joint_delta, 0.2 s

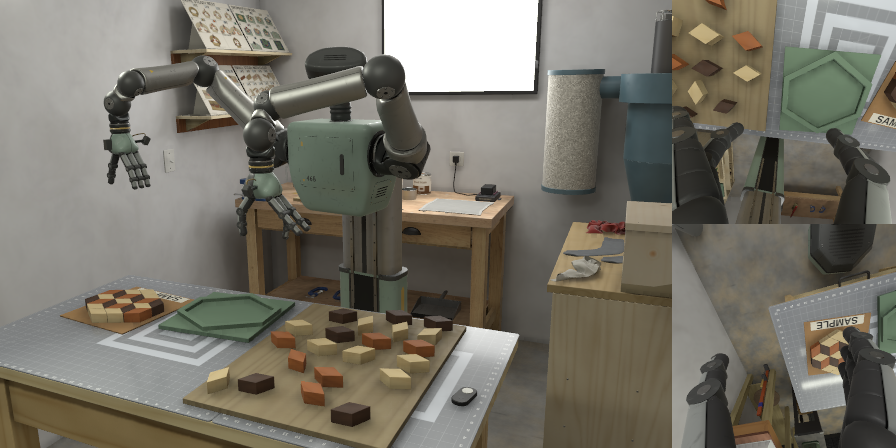R joints -10 137 2 93 -74 45 15, 445 -533 1274, 0 0 -100, 0 100 0, 126, tips 0 -75 145, 23 74 147, 0 74 147, -23 74 147. L joints 132 19 -116 104 -70 35 -83, 495 76 1207, 0 0 -100, 24 -97 0, 97, tips 0 60 146, 23 -102 130, 0 -55 147, -23 -102 130. Torso joints 836. Base. Camera 1565 1071 1570, -79 -57 -23, -58 81 -2

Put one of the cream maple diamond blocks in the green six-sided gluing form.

R500499499500500500499500 L499564476531488471515484t500493499i500499499m500511498r500499499 B500500500
